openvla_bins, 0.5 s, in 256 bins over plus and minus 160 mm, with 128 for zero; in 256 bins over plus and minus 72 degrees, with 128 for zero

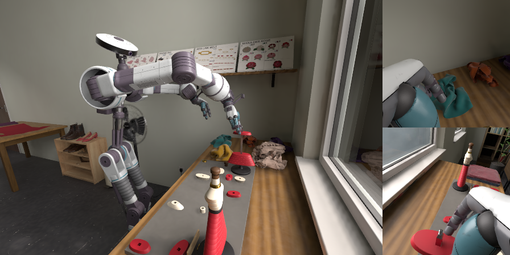R 294 20 1069, 39 92 8, -39 24 -89, 24, tips 21 26 153, 22 86 154, 9 56 79. L 131 -91 1373, 40 91 9, -37 25 -89, 43, tips 22 -14 153, 22 -101 155, 9 -54 93. Base. Camera 1378, -4 -97 -25

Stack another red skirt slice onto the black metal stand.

131 192 145 128 128 128 19 128 128 128 128 128 128 128 128 128 128 128 128 128 128 128 92 128 128 128 128 128 128 128 128 128 128 128 128
